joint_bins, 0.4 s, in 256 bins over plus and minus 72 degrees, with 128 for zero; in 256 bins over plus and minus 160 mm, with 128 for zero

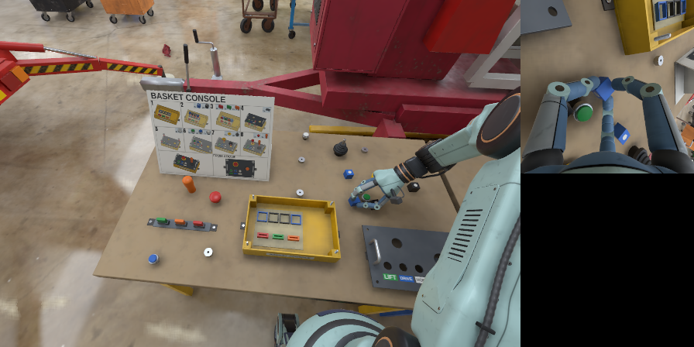R joints 25 49 94 34 66 -95, 431 -75 35, -18 62 -77, 73 60 31, 23, tips 0 -21 146, 14 8 145, -19 12 146. Torso joints 309. Base. Camera 41 217 701, 57 5 -82, 10 -100 0

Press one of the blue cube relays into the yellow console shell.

128 124 129 127 130 130 15 128 128 128 128 128 128 128 128 128 128 128 128 128
